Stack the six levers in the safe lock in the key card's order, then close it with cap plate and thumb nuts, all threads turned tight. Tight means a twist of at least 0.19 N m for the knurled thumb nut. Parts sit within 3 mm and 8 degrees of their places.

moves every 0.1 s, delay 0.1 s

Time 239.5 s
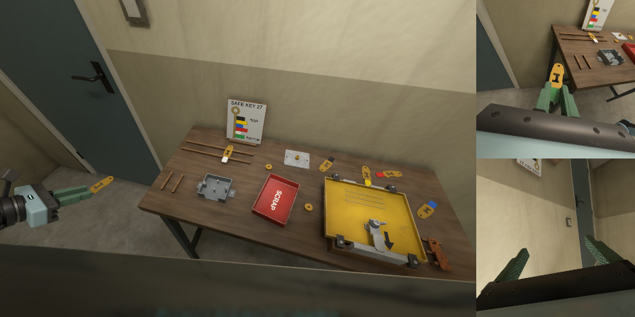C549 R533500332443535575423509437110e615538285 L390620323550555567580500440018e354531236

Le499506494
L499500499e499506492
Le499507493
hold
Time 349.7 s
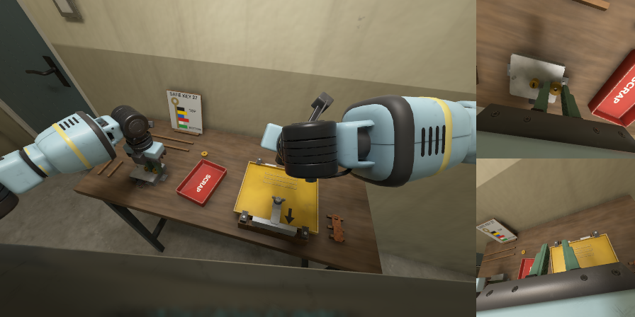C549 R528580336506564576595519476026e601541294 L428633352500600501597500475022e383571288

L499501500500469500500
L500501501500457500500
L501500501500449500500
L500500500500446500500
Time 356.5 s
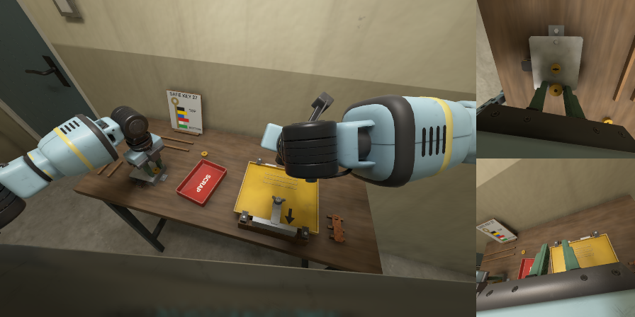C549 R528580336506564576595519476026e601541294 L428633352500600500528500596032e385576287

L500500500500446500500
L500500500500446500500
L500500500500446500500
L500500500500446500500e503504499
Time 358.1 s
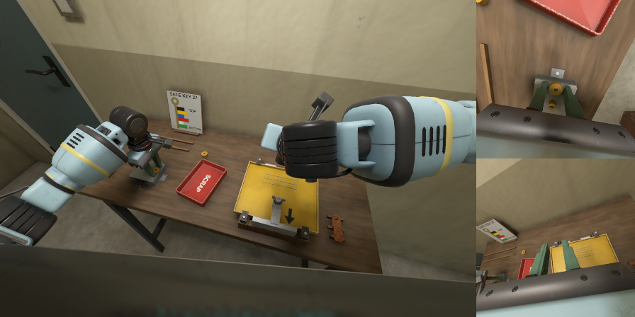C549 R528580336506564576595519476026e601541294 L428633352501600501490501400032e393591283

L500500500500455501500e507507499
L500500500500468500484
L500500500500496500500
L500501500500523500500
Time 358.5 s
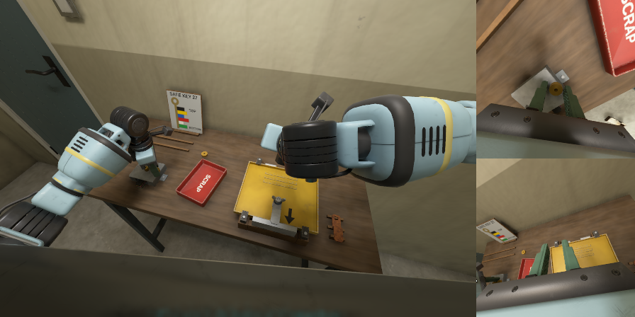C549 R528580336506564576595519476026e601541294 L428633352501600501545500411024e395594283

L499500501500541500500
L499500501500551500500
L499500501500554500491
L499500501500554500500
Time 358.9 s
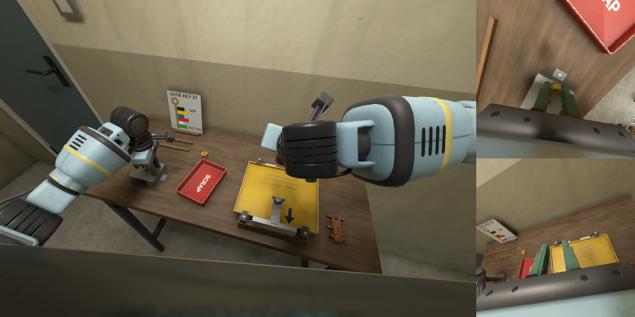C549 R528580336506564576595519476026e601541294 L428633352501600500483501402023e392590284

L500500501500555500500e491487503
L500500501500555500500
L500500500500555500500
L500500500500555500500
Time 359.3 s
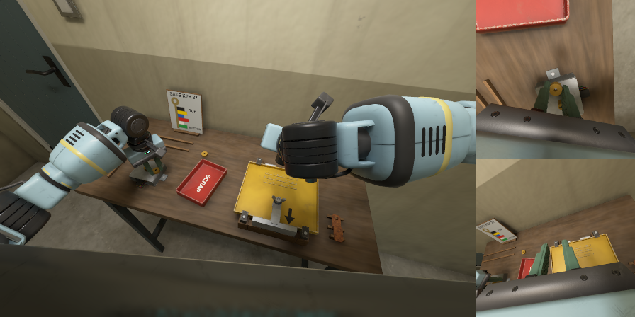C549 R528580336506564576595519476026e601541294 L428633352500600500416501446022e389585285

L500500500500555500500
L500500500500554500500
L500500500500554500500
L500500500500555500500
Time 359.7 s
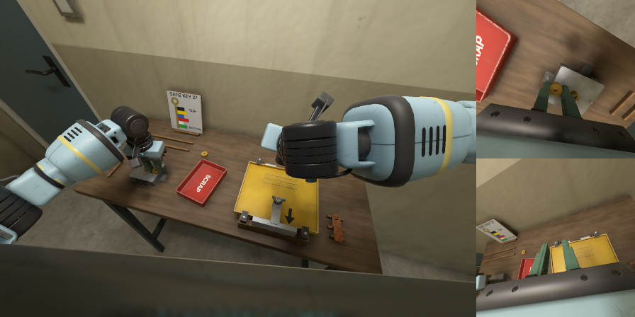C549 R528580336506564576595519476026e601541294 L428633352500600500403500526022e387582285

L500501500500555500500
L500501500499554500500e496490503
L499501500499554500500
L499501500500555500500
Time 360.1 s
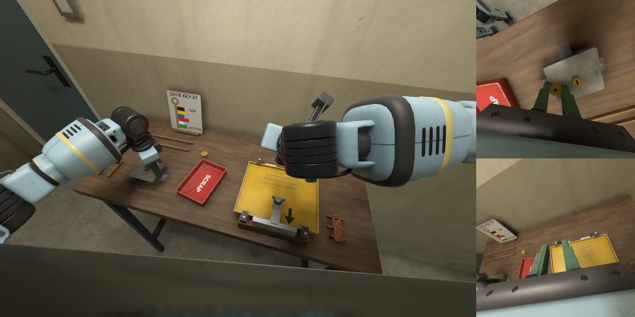C549 R528580336506564576595519476026e601541294 L428633352500600500454500589022e385578287

L499501500500555500500
L499501500500555500500
L499501500500554500500
L499501501500554500500
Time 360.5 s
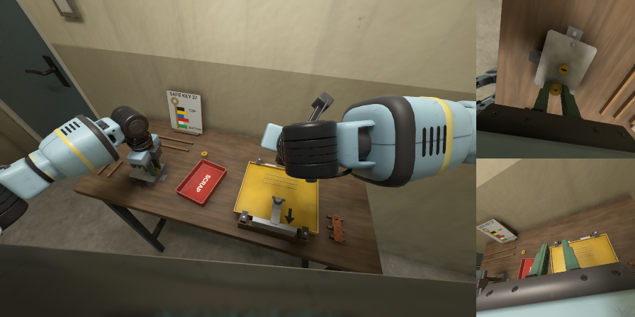C549 R528580336506564576595519476026e601541294 L428633352500600501536499593022e384575287

L499501501500555500500
L499501501500555500500
L499501501500554500500e498491502
L499501501500552500500
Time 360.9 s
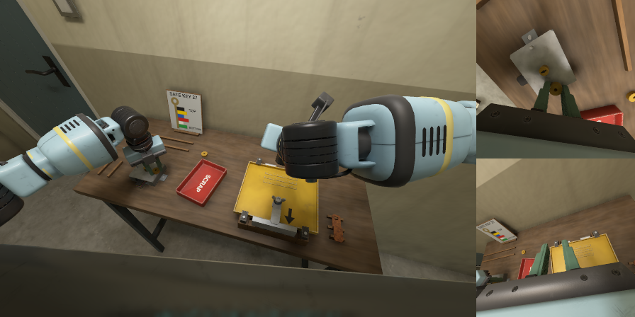C549 R528580336506564576595519476026e601541294 L428633352500600501593500537022e384572288

L499501501500545500500
L499501501500534500500
L499501501500519500500
hold
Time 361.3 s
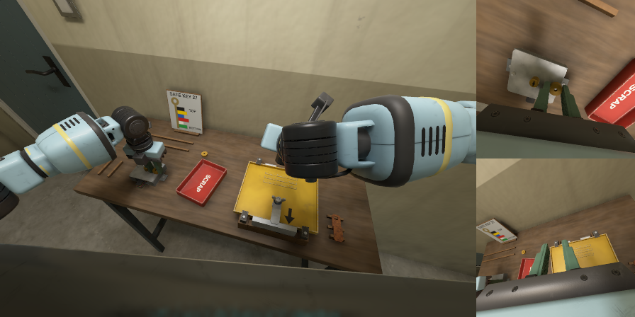C549 R528580336506564576595519476026e601541294 L428633352500600501597500477022e383571288

L499501501500501500500
hold
hold
L499501501500485500510
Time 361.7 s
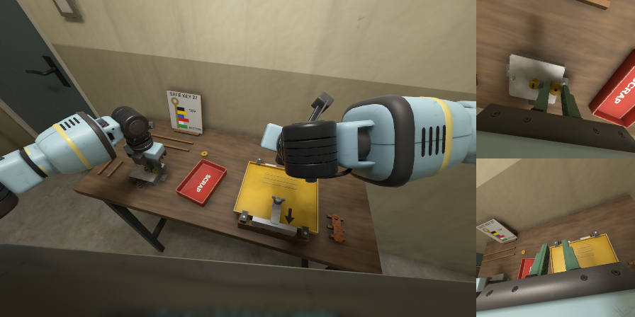C549 R528580336506564576595519476026e601541294 L428633352500600501597500474022e383571288

L499501501500469500500
L500501501500457500500
L501500500500449500500
L500499499500446500500
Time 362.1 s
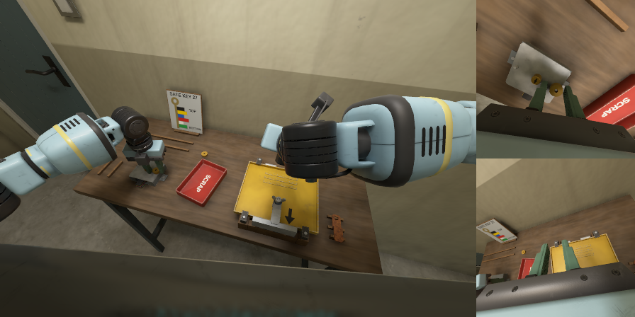C549 R528580336506564576595519476026e601541294 L428634352500600501597500524032e384573288

L500499500500445500500e501503499
L500500500500445500500
L500500500500446500500
L501501500500446500500
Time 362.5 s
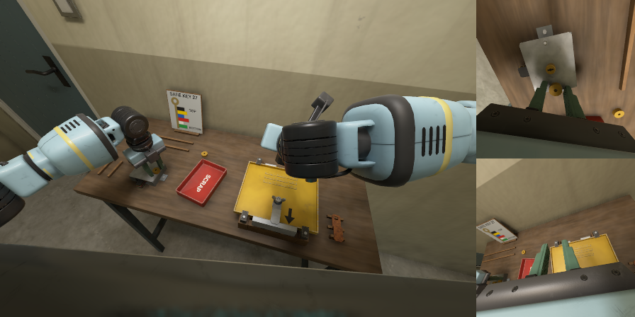C549 R528580336506564576595519476026e601541294 L427633352500600501547499588032e385575287

L501500500500446501500
L500500500500445500500
L499500500500445500500
L500501500500445500500e502504499
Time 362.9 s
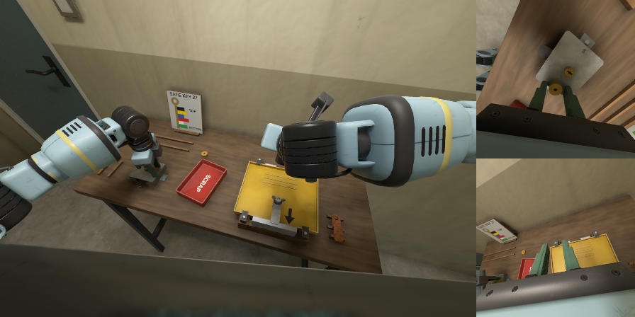C549 R528580336506564576595519476026e601541294 L427633352500600500466500594032e386579286

L501501500500446500500
L500500500500446500500
L500500500500446500500
L500500500500445500500
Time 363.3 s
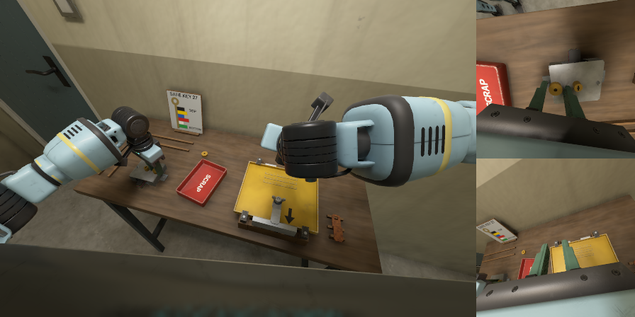C549 R528580336506564576595519476026e601541294 L428634352500600500408500539032e387581286

L500500500500446500500
L500500500500446500500
L500500500500446500500e503507499
L500500500500445500500
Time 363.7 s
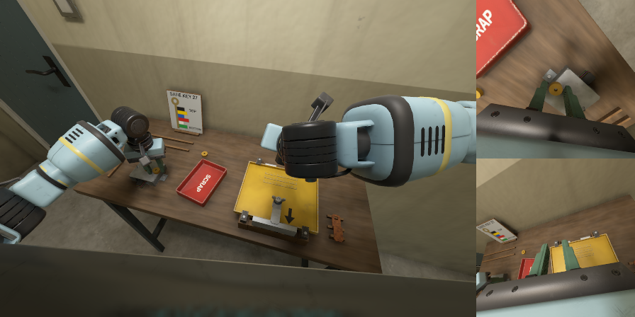C549 R528580336506564576595519476026e601541294 L428633352501600500409501458032e389585285

L500500500500445500500
L500500500500446500500
L500501500500446500500
L500500500500445500500
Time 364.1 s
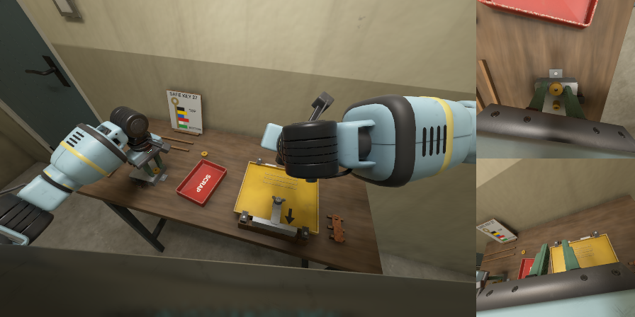C549 R528580336506564576595519476026e601541294 L427633352501600500470501405032e392590283

L500500500500447500500e507509498
L501500500500455500500
L500500500500468501468
L500500500500496501500
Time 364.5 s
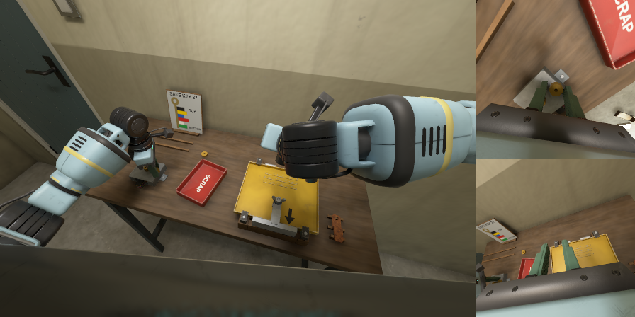C549 R528580336506564576595519476026e601541294 L428633352501600501541500409032e395593283

L500500500500523500500
L500500501500539500500
L500500501500546500500
L500500501500549500500
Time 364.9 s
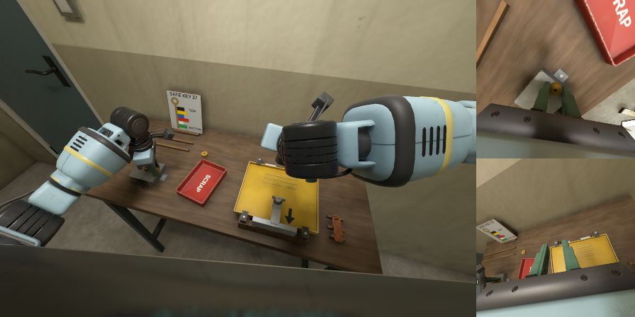C549 R528580336506564576595519476026e601541294 L428633352500600500506500400023e393591283

L500500501500549500500e491488502
L500500501500549499500
L500500501500549499500
L500500501500549500500
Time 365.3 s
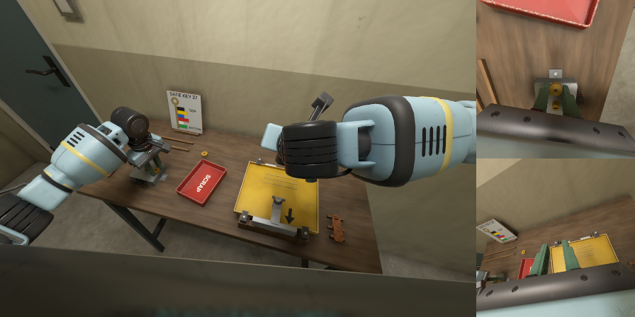C549 R528580336506564576595519476026e601541294 L428633352501600500437501423023e390586284

L500500501501548500500
L500500501500548500500
L500500501500548500500
L500500500500548500500
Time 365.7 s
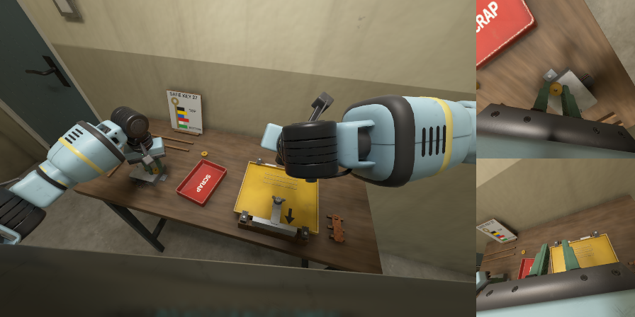C549 R528580336506564576595519476026e601541294 L428633352500600500401500486023e388583285

L500500500500549500500
L500500500500549499500e495490502
L500500500500549499500
L500500500500549500500
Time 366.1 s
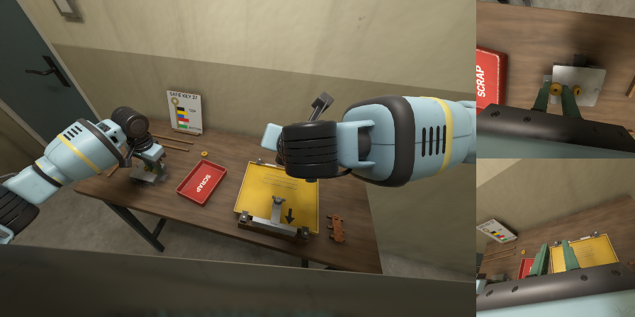C549 R528580336506564576595519476026e601541294 L428633352501600500417500557023e386579286

L500500500500548500500
L500500500500548500500
L500500500500547500500
L499500500500538500500
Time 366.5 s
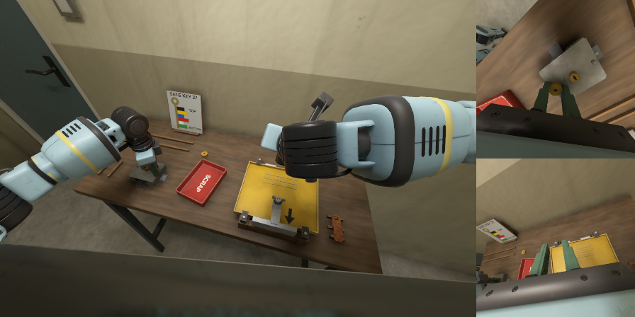C549 R528580336506564576595519476026e601541294 L428633352500600500477500597023e385577287

L499500500500528500500
L499500500500524500500
L500500500500524500500
L500500500500525500500
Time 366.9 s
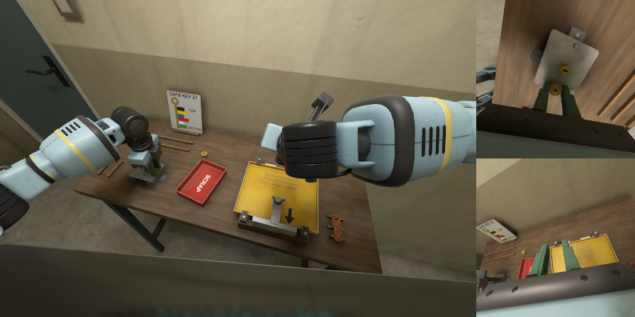C549 R528580336506564576595519476026e601541294 L427633352500600500519500598023e385576287

L500500500500525500500
L500500500500524500500
L500500500500523500500e499494502
L500500500500523500500
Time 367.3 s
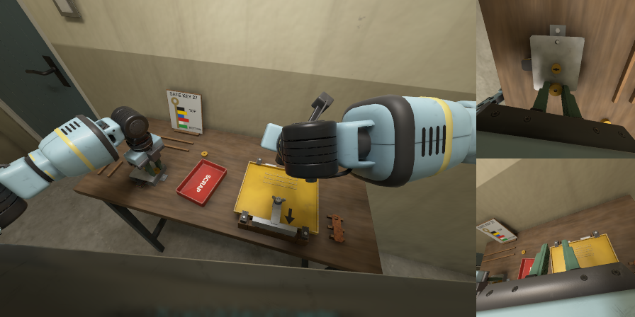C549 R528580336506564576595519476026e601541294 L428633352500600500552499585023e384574287

L500500500500522500500
L500500500500513500500
hold
hold
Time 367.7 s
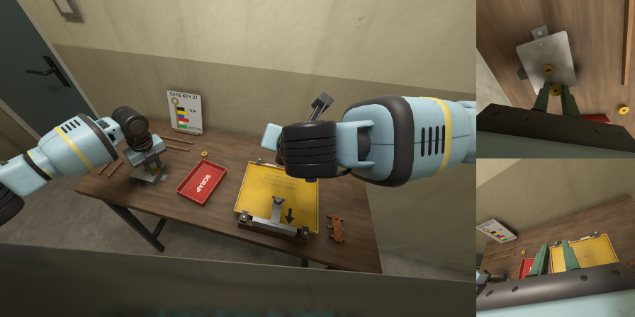C549 R528580336506564576595519476026e601541294 L428634352500600501571499570022e384574287

L500500500500513500500
L500500500500523500500
L500500500500517500500
L500500500500507500500
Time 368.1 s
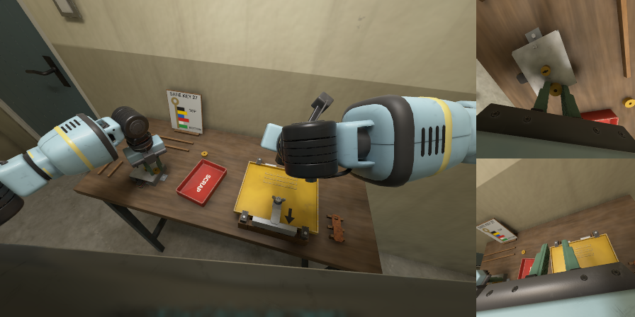C549 R528580336506564576595519476026e601541294 L428634352500600501583499556023e384573288

hold
hold
L500500499500514500500
L500500499500523500500
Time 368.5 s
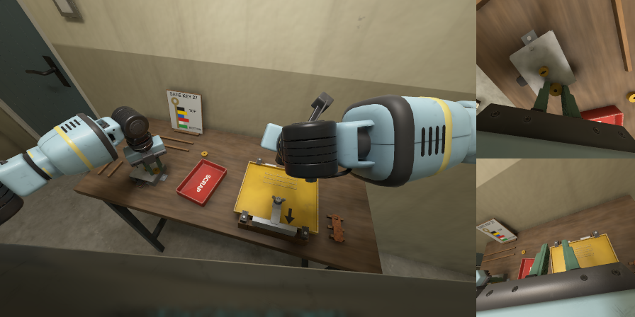C549 R528580336506564576595519476026e601541294 L428634352500600501585499553023e384573288

L500500500500517500500
L500500500500507500500
hold
hold
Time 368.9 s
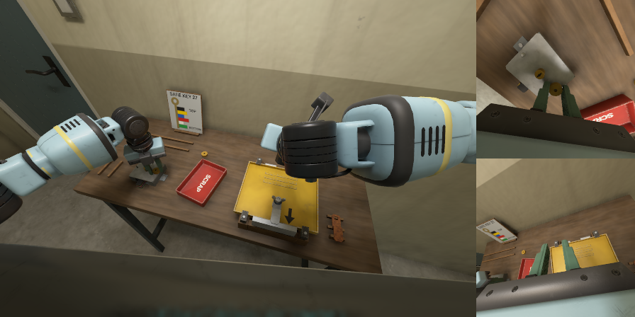C549 R528580336506564576595519476026e601541294 L428634352500600501594499535023e384573288

L500500500500501500510
hold
hold
hold
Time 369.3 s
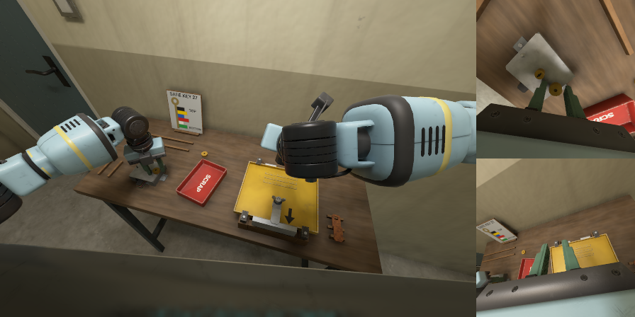C549 R528580336506564576595519476026e601541294 L428634352500600501594499535033e384573288

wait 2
L501490501501500501500
L504482503502501501500
L514484509507501502500
L524492514513501504509
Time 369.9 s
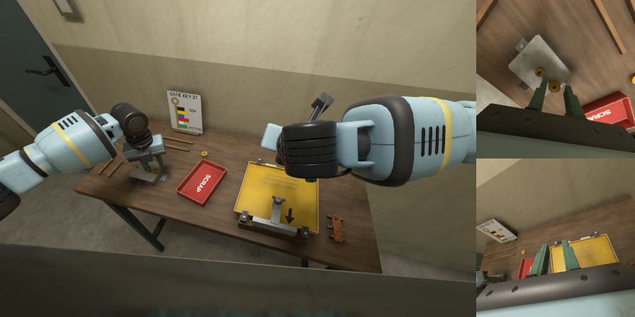C549 R528580336506564576595519476026e601541294 L429629353499600504594500534033e384571289

L530495516516502505500
L531496517516503505500
L531497518516503505500
L530496518517502505500
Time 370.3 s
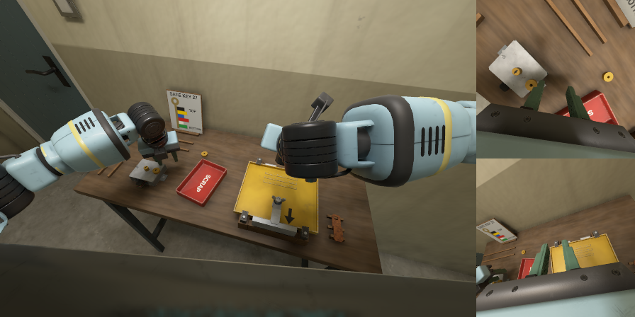C549 R528580336506564576595519476026e601541294 L442626360492596527595499530042e391573293

L530496517517502505500
L530497517516502505500
L530500517516502505500
L529504516516502505500
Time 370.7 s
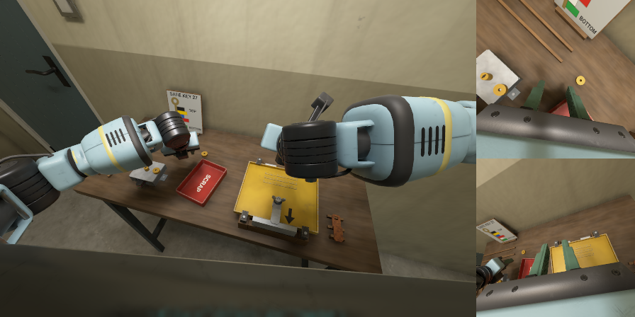C549 R528580336506564576595519476026e601541294 L456625368487585550596499527042e400576297

L525508513514502505500e522507508
L521509511511502504500
L515507508508501502500
L509506505505501501500
